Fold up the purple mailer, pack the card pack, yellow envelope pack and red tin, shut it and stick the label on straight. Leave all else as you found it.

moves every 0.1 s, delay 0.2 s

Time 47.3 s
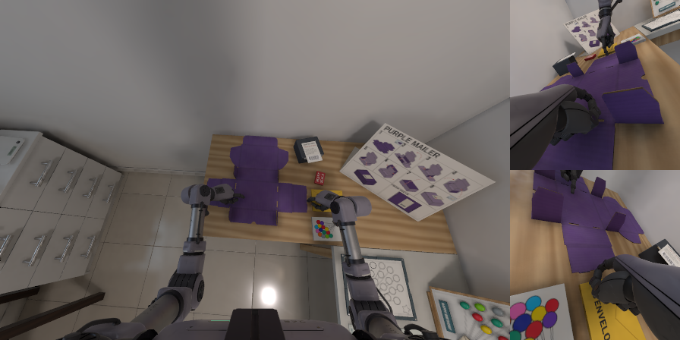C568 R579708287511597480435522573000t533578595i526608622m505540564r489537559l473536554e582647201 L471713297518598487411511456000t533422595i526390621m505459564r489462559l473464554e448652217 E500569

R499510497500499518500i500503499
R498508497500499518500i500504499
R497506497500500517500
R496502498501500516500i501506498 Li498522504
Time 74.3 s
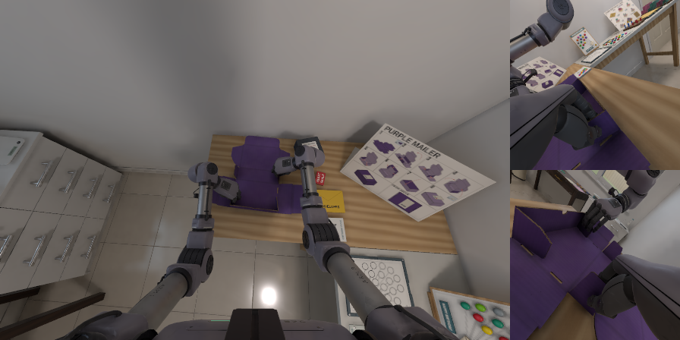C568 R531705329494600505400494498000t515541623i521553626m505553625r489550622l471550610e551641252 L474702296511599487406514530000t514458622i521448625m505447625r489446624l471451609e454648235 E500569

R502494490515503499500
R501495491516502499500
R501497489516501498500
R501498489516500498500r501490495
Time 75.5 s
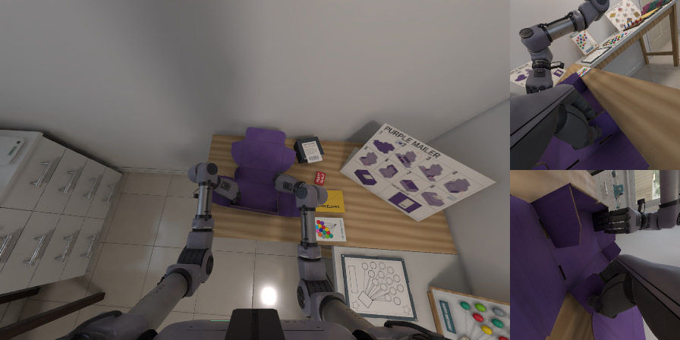C568 R532700319501575566400501501000t515541623i521553626m505553625r489551622l471550610e545651211 L474703296511599487406514530000t514458622i521448625m505446625r489446624l471451609e454648235 E500569

R495508483501501502500
R494510483498500503500
R494513481496500503500
R494517479495500503500t508540476i498477488r501494497
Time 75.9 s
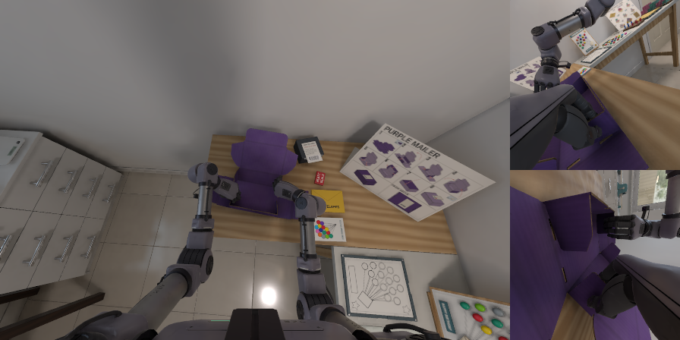C568 R532700315502569572400501503000t514540624i521552625m505552625r489550622l471550610e544651203 L474703296510599487406514530000t514458623i521448625m505446625r489445624l471451609e454648234 E500569

R494520478495499503500
R495521481500499501500
R495521483506500498500
R494521485509500497500
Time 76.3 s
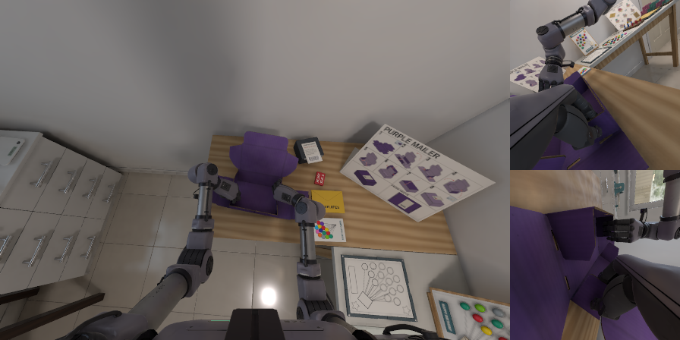C568 R531702311501570572400498504000t507540623i521552625m505552624r489550622l471550610e544651200 L474703296510599487406514531000t514458623i521448625m505446625r489445624l471451609e454648234 E500569

R495522487510501496500
R496522488510501496500
R496521489509500496500t515540477
R497519491505499497500
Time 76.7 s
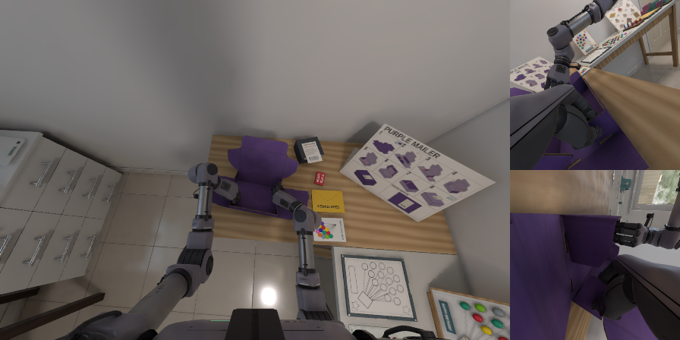C568 R531703310507556583400501508000t505540623i521553625m505552625r489551622l471550610e542649193 L474703296510599487406514531000t514458623i521448625m505446625r489445624l471451609e454648234 E500569

R498517494
hold
hold
R499512493492498501500
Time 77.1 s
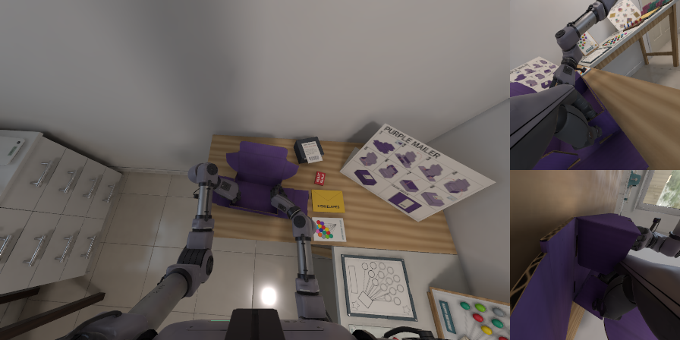C568 R530704309511546588401503510000t505540622i521553626m505552625r489551622l471550610e542648190 L474703296510599487406514530000t514458622i521448625m505446625r489445624l471451609e454648234 E500569

R500508492486498503500
R501504492483499503500
R501502492483499503500
R501500491483499504500
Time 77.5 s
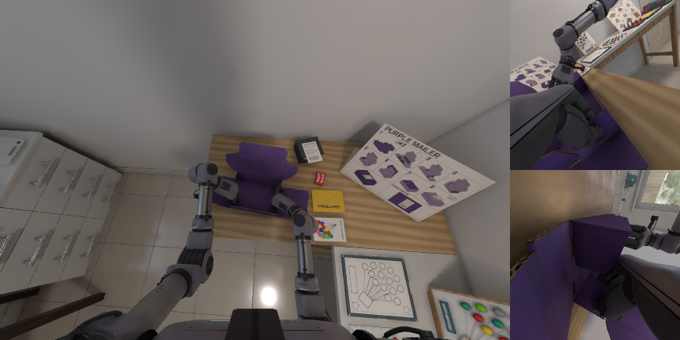C568 R531703308509553584400501510000t505541622i521553626m505552625r489551622l471550610e541648191 L474703296510599487406514530000t514458622i521448625m505446625r489445624l471451609e454648234 E500569

R501501490484500504500
R499507489487500504500
R496512488491499503500
R496516486496499501500
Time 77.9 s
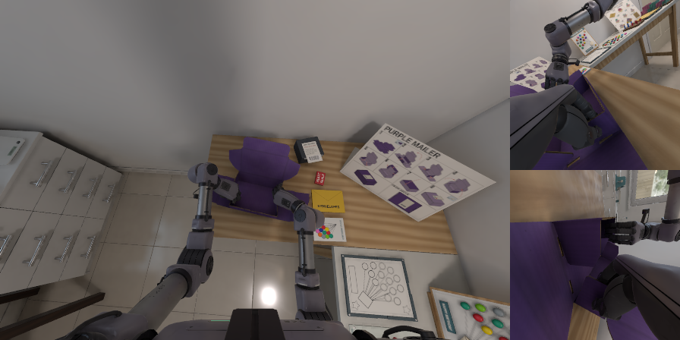C568 R532702307506569572401498510000t505541622i521553626m505552625r489551622l471550610e541649194 L474703296510599487406514530000t514458623i521448625m505446625r489445624l471451609e454648234 E500569

R495518485499499500500
R495518487504500498500
R496517491508501496500
R496516492510501495500
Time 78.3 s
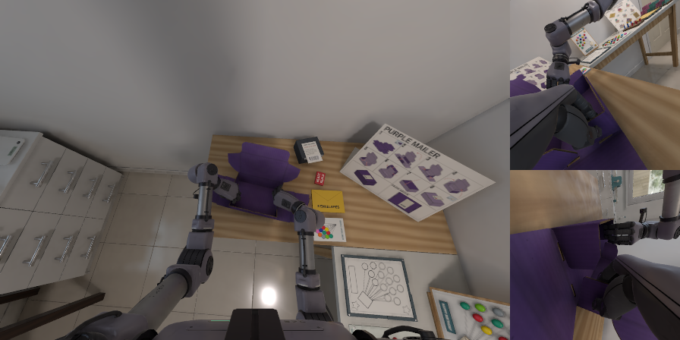C568 R531704304505571570401496511000t505541622i521553626m505552625r489551622l471550610e542649193 L473703296510599487406514531000t514458623i521448625m505446625r489445624l471451609e454648234 E500569

R496516493510500494500
R497515494510500494500
R498514496510501495500
R498514496505500496500
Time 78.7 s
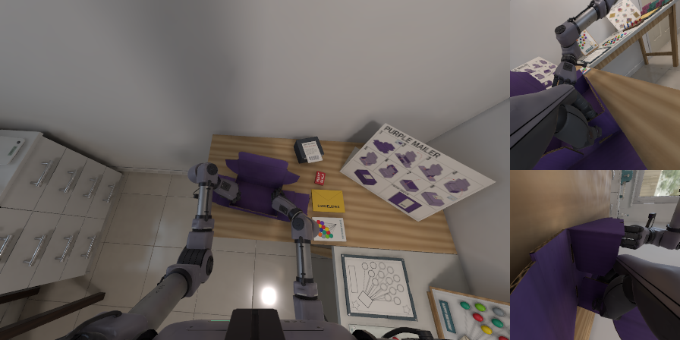C568 R531705303512556582401500514000t505541622i521554626m505552625r489551622l471550610e539647187 L473703296510599487406514531000t514458623i521448625m505446625r489445624l471451609e454648235 E500569

R499515495502499497500
hold
R499514495
hold
